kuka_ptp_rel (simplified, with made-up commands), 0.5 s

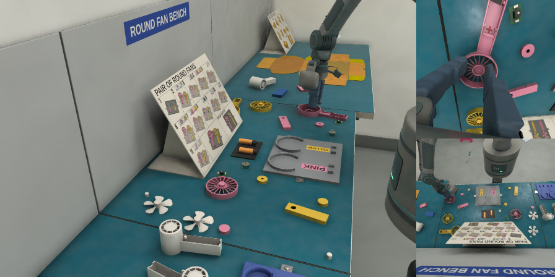R joints 46 62 80 8 43 -47, 483 -434 43, 2 11 -99, 9 99 11, 37. Torso joints 256. Base. Camera 203 921 594, 43 -77 -46, -88 -48 -3

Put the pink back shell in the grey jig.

PTP_REL {A1 2.62, A2 -4.08, A3 8.80, A4 0.35, A5 -4.42, A6 -3.83}
